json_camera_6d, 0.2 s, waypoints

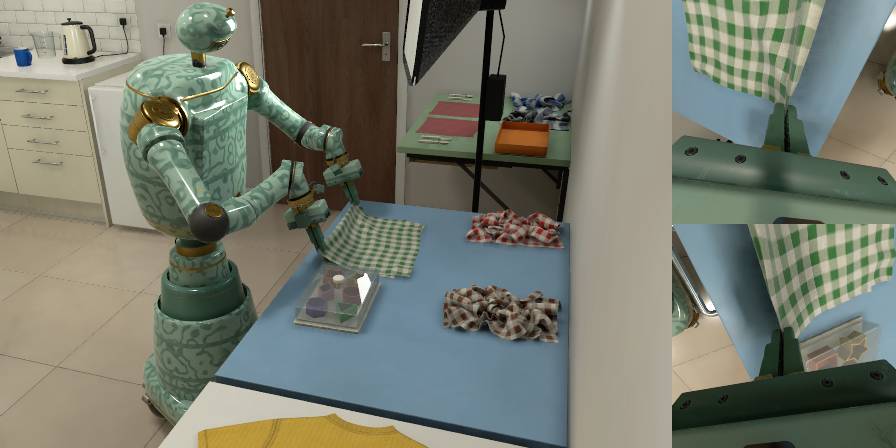R -41 60 1737, 36 88 30, 88 -22 -42, 2. L 58 -70 2008, 37 88 28, -87 23 43, 3. Base. Camera 1638, -2 -90 -43
{"right": {"position": [-0.041, 0.060, 1.737], "rotation": [0.308, -0.412, 0.858, 0.880, -0.218, -0.421], "gripper": 0.002}, "left": {"position": [0.058, -0.070, 2.008], "rotation": [-0.311, 0.405, -0.860, -0.874, 0.233, 0.426], "gripper": 0.003}, "base": [0.000, 0.000, 0.000]}

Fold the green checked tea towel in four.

{"right": {"position": [-0.058, 0.077, 1.751], "rotation": [0.308, -0.414, 0.857, 0.886, -0.202, -0.417], "gripper": 0.001}, "left": {"position": [0.040, -0.054, 2.023], "rotation": [-0.311, 0.407, -0.859, -0.880, 0.217, 0.422], "gripper": 0.002}, "base": [0.000, 0.000, 0.000]}
